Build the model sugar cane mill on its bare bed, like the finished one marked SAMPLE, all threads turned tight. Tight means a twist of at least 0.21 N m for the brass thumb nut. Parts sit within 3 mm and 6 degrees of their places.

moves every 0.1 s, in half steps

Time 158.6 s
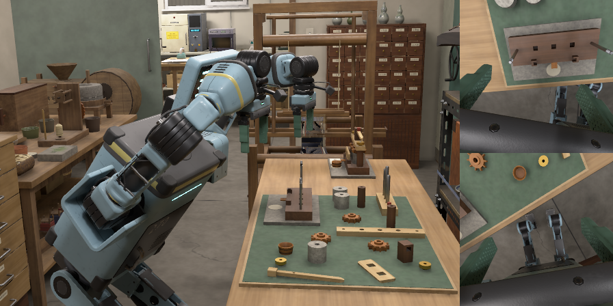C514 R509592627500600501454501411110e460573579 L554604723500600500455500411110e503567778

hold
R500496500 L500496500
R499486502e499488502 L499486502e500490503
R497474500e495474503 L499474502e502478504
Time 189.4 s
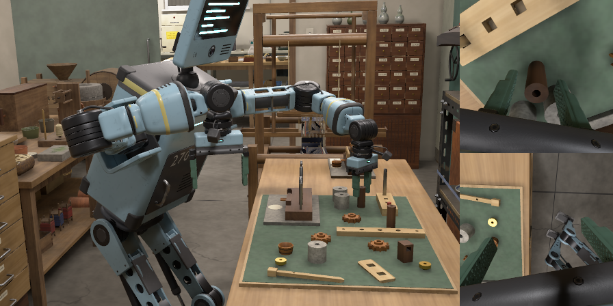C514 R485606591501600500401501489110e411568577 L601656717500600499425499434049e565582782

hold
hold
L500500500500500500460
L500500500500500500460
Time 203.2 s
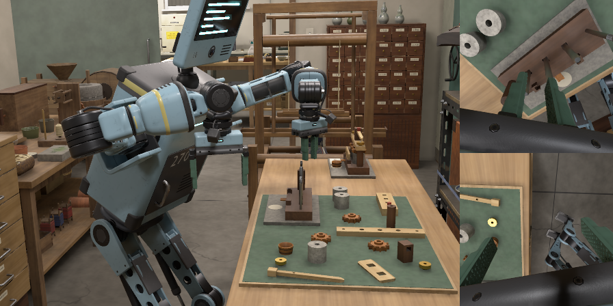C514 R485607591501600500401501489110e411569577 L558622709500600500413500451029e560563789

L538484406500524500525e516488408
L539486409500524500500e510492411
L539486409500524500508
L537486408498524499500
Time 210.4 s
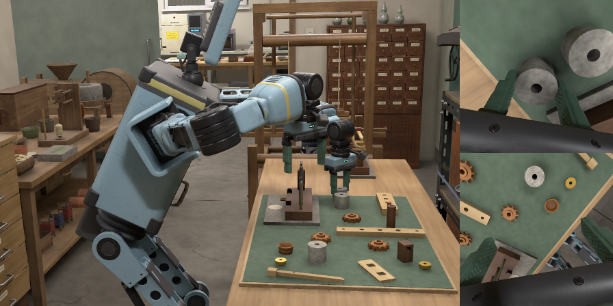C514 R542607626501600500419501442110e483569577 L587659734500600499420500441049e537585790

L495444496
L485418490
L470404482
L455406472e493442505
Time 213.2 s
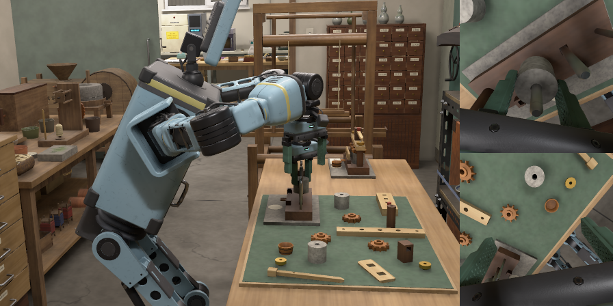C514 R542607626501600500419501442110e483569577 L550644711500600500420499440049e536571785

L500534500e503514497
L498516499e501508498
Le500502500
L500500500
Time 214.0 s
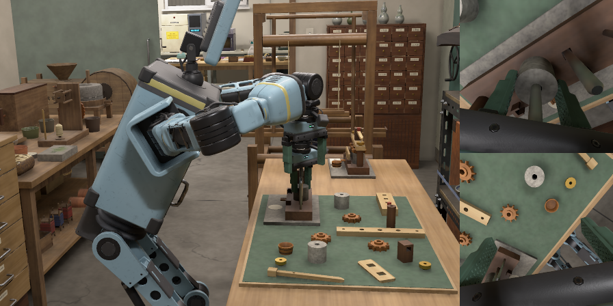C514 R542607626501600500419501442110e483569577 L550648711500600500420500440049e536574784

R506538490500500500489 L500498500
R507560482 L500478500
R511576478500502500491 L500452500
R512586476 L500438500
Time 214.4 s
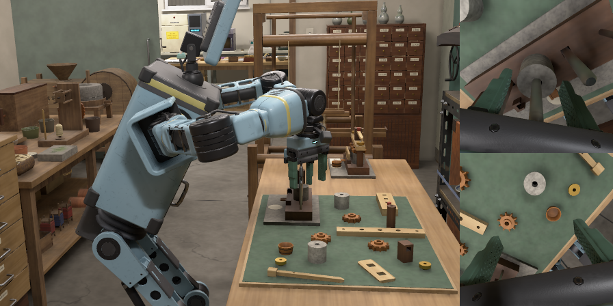C514 R544619622500600501418501442090e482574576 L550644711500600500420500440062e536571785

R514588475500502500492 L500430500e492462503
R514590475 L500426503e490460505
R514588475498500499494 L498428514e487460518
R512580476 L498446548e485472548
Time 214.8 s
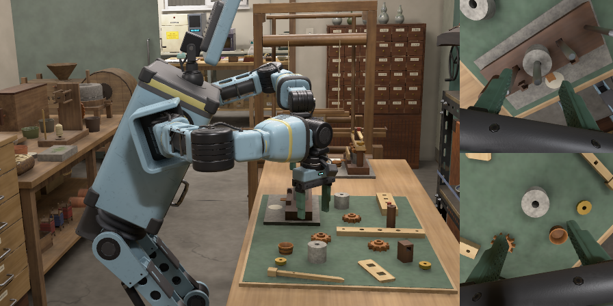C514 R547639617500600500418500443076e482580575 L550628712500600500420500440062e534563787

R508570481500502500500 L495466583500498500500e479480580
R508546488 L495474601499496502500
R505526494 L494478603
R503512497 L494478603502498501500
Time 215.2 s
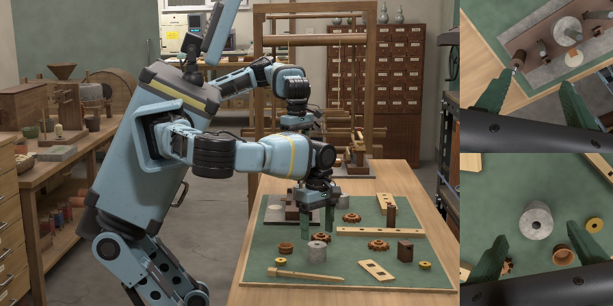C514 R548650614500600500418500443076e482583575 L548621733500600499421499438062e528560807

R501504498500500500497 L495478601503496500500e456494588
L495478601e451496585
L494478603502498501500e447504583
L494478603502496501500e443508578
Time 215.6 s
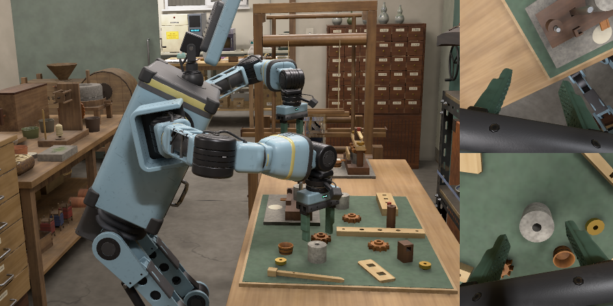C514 R548650614500600500418500443073e482583575 L547616755500600499422500437062e517560826

L494478603e440510573
L495476601500496500500e437512567
L492478601e437516561
L492478601502498501500e439516553
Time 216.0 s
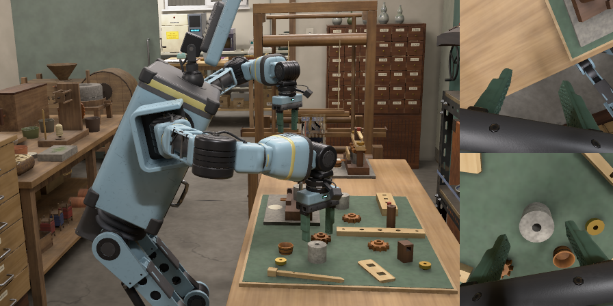C514 R548650614500600500418500443073e482583575 L546611777500600499424499435062e503563842

L495478598502496501500
L495482585
L497484568
L498492543
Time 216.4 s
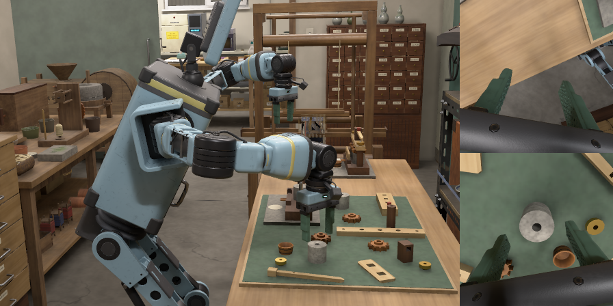C514 R548650614500600500418500443073e482583575 L545607796499600499425499434062e492567850

L499496520501498498500
L500498506
hold
hold
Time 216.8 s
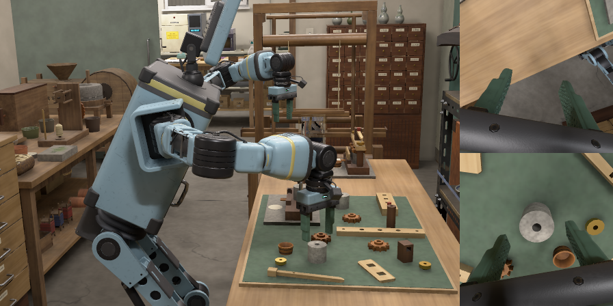C514 R548650614500600500418500443073e482583575 L545607799500600500426500433062e490568851

R497522500
R497544500498500499500
R500544500e506506502
R500530500e506500502
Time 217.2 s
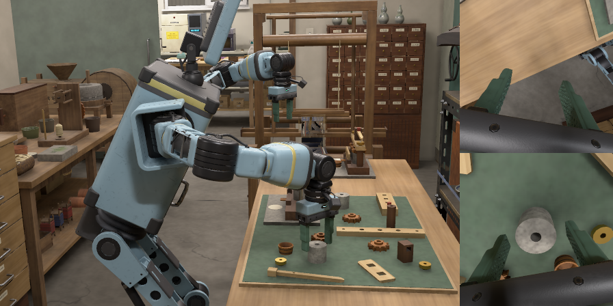C514 R548658614501600500418500443073e483585575 L545606799500600500426500433062e490568851

R500516500
hold
hold
R500500500500500500460
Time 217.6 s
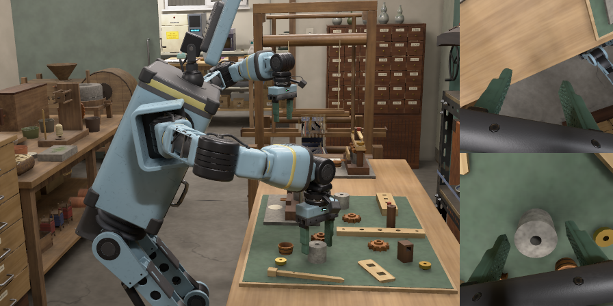C514 R548659614501600500418500443072e483585575 L545607799500600500426500433062e490568851

R500500500499500502460
R500500500499500502460
R500500500500500500460
R500496500500500500490
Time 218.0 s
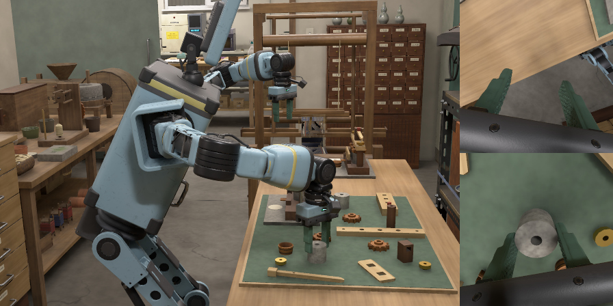C514 R548659614500600499418500443049e484585575 L545607799500600500426500433062e490568851

R500476503500500500490
R502450510501500498490
R501434530500502500500
R500428552500504500500
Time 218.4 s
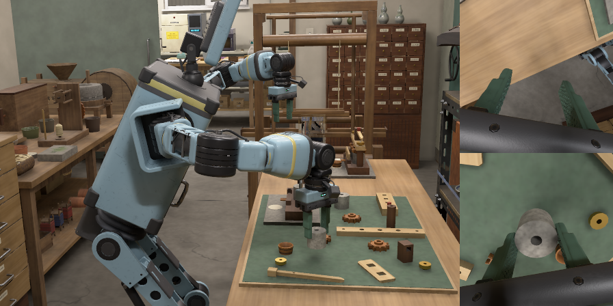C514 R548648618500600499417500444049e484582576 L544606799500600500426500433062e490568851

R500436574500506500500
R501450585500508500500e547470525
R503458592500506500500
R501458593500506500500
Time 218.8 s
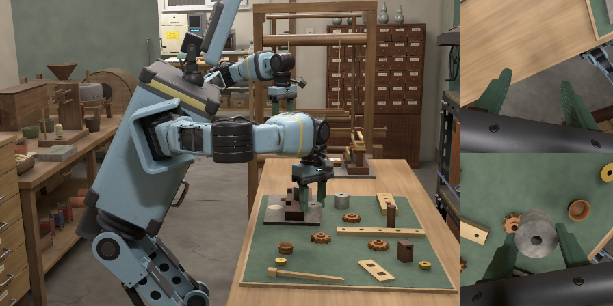C514 R548637637501600499414500448049e493577581 L545607799500600500426500433062e490568851

R500458592502508501500
R501458591502506501500
R501458591500506500500e553466551
R501456591500508500500e551466554
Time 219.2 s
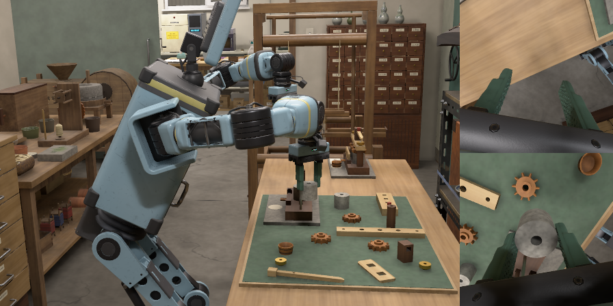C514 R548628657500600499412500453049e505571591 L545606799500600500426500433062e490568851

R501456593500508500500e552466563
R500458592500506500500e547468565
R501458591501506498500e542466568
R501458591501506498500
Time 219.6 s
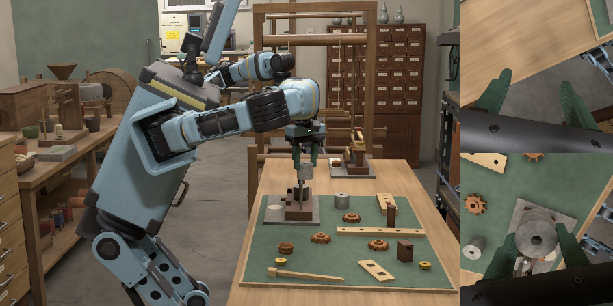C514 R548619678500600500409500458049e516563605 L545607799500600500426500433062e490568851

R503460592500506500500
R501470591500508500500
R500506579
R500540561501504498500e524508549
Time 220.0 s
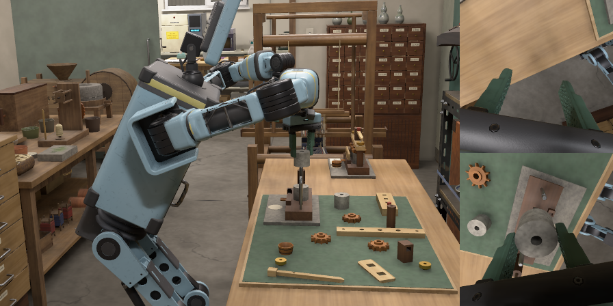C514 R548617697500600500407500462049e524559622 L545607799500600500426500433062e490568851

R501550533
R502540510
R502522501
hold
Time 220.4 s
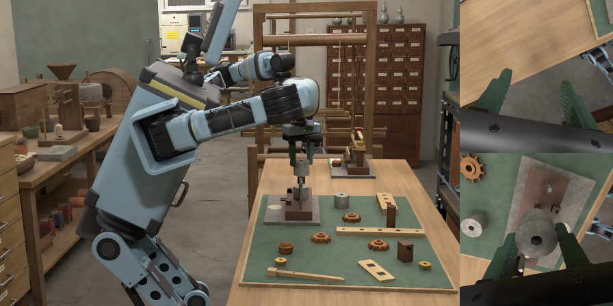C514 R549624699500600500407500463049e526563625 L545607799500600500426500433062e490568851

R498500499
hold
hold
R500504500499500502500
R497508500
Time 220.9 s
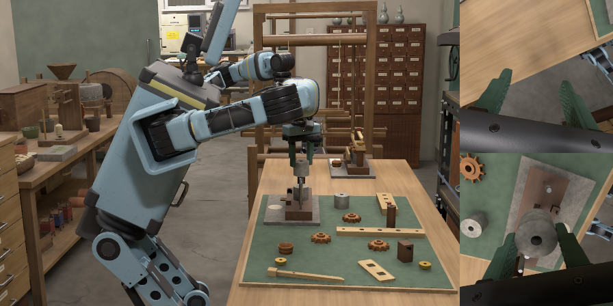C514 R549625699500600500407500463049e526563625 L545607799500600500426500433062e490568851

R497512500
R500516500
R500526500
R500538500
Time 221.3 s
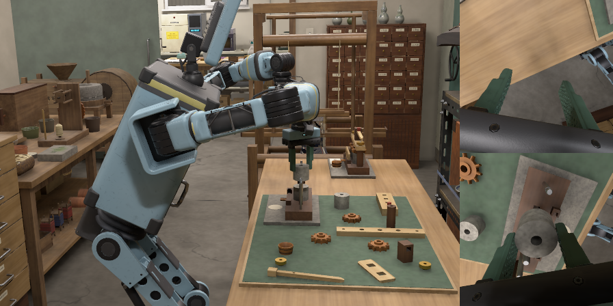C514 R548629699500600500407500463049e527565626 L545607799500600500426500433062e490568851

R500552500
R500560500
R500562500e507530504
R500558500e506524505
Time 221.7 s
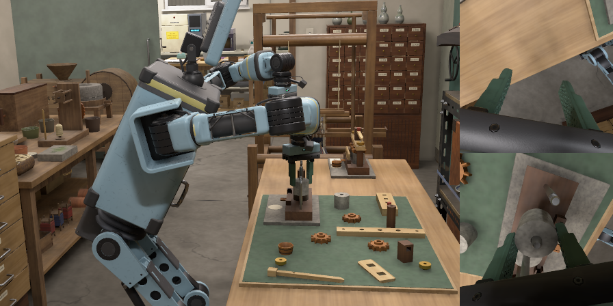C514 R548642699500600500407499463049e529572626 L545607799500600500426500433062e490568851

R500546500
R500530500
R500514500
hold
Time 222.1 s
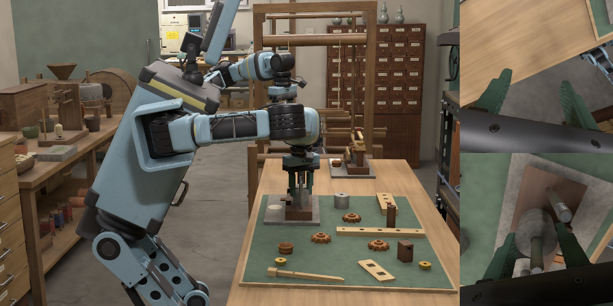C514 R548649699500600500407500463049e529575627 L545607799500600500426500433062e490568851

hold
R500502500500500500513
hold
hold
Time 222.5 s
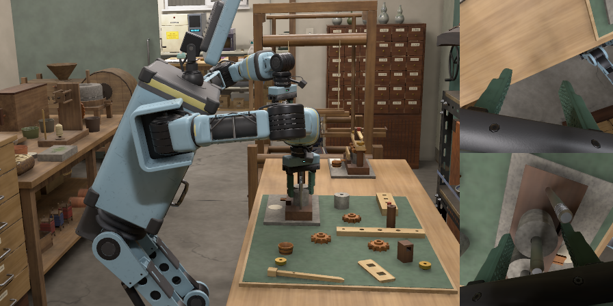C514 R548649699500600500407499463062e529575627 L545607799500600500426500433062e490568851

hold
R500486500
R499464502
R499444502
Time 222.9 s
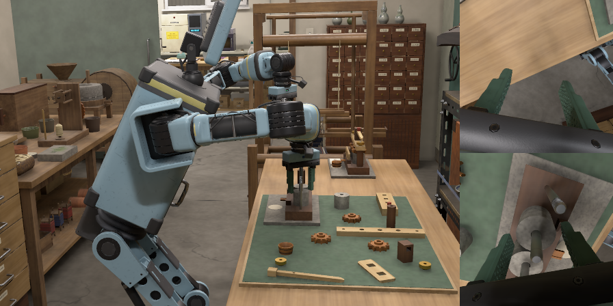C514 R548644700500600500407500463062e529573626 L545607799500600500426500433062e490568851

R500434500
R498426496
R498416490e485454490
R491428468e476458469
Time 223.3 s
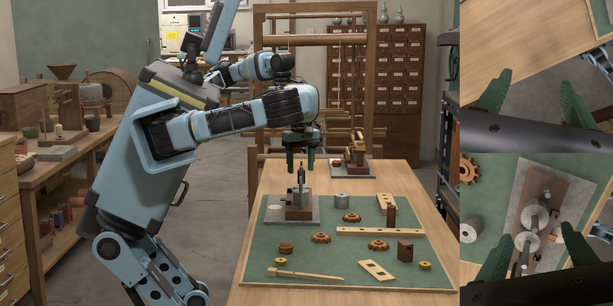C514 R548627698500600500407500463062e527565625 L545607799500600500426500433062e490568851

R481460436
R475494415
R476520408 L501498498
R476538408
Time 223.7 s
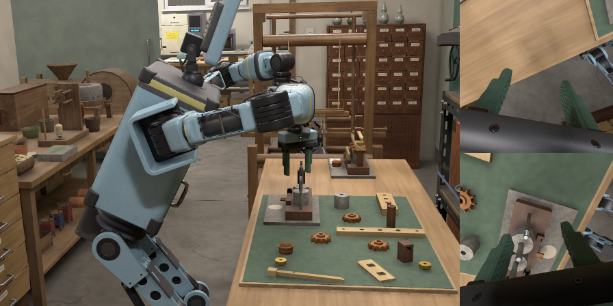C514 R543627679500600500407500463062e519564609 L545607799500600500426500433062e490568851

R475540410e449526419
R475540410e443522425
R475540410500498500500
R475540410500498500503
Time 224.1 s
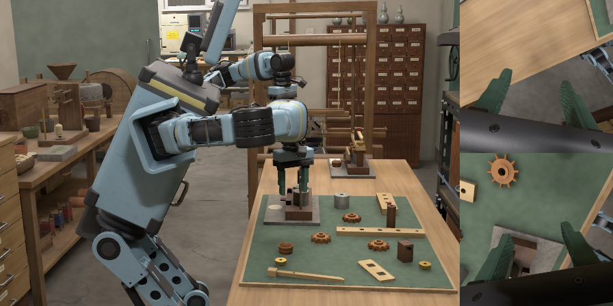C514 R537636659500600500407500462062e506571592 L545607799500600500426500433062e490568851

R475540410
R475540410
R475540410
R475542413
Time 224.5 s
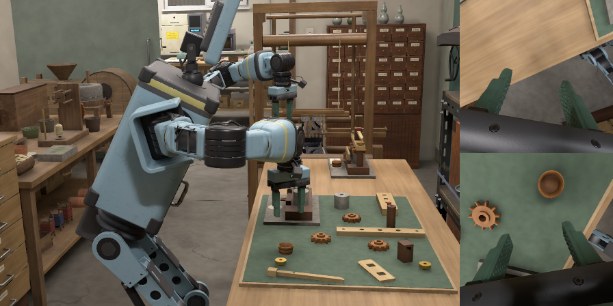C514 R532645639500600500407500462065e489579578 L545607799500600500426500433062e490568851

R478546418500500500500
R482550435
R490546465
R498532490
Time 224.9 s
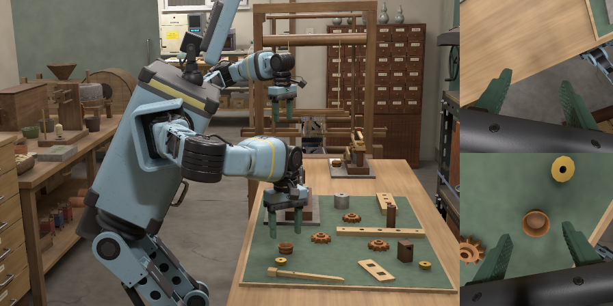C514 R528655627500600500408500462065e476584573 L545607799500600500426500433062e490568851

R501516498
hold
hold
hold
R499522502e504500501
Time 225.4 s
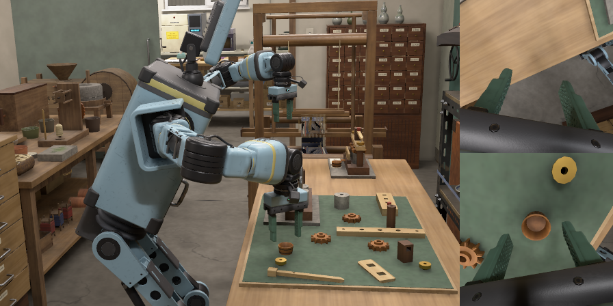C514 R529656627501600500407500462065e476585573 L545607799500600500426500433062e490568851

R499542502e509504502
R500542500500502500500e509508502
R500530500e507504501
R500516500
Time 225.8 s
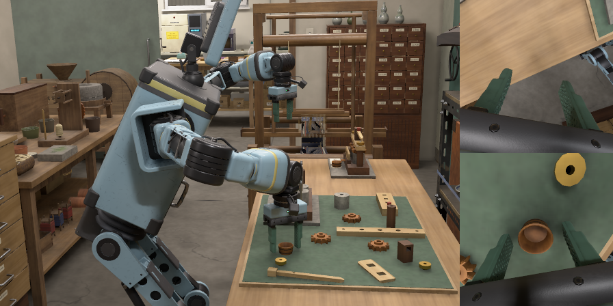C514 R528665627500600500407500463065e478586573 L545607799500600500426500433062e490568851

hold
hold
R500500500500500500460
R500500500500500500460
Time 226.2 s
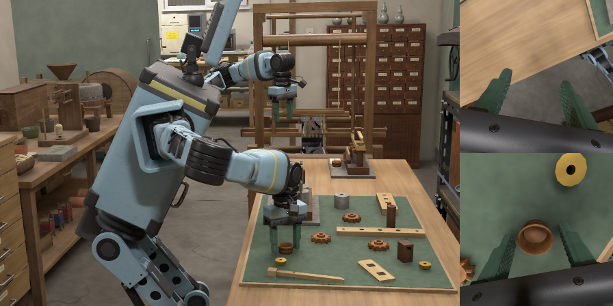C514 R528665627500600500407500463050e479586573 L545607799500600500426500433062e490569851

R500500500500500500460
R500500500502500501460
R500496500502500501490
R502474501500500500490
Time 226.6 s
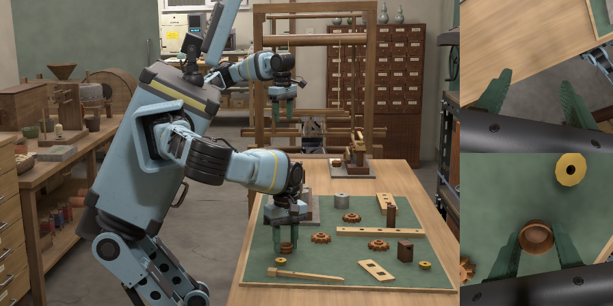C514 R528664627500600500407500463041e478586573 L545607799500600500426500433062e490569851

R501448508500498500490
R499430528500496500500
R500426552500494500500
R499448578500488500500
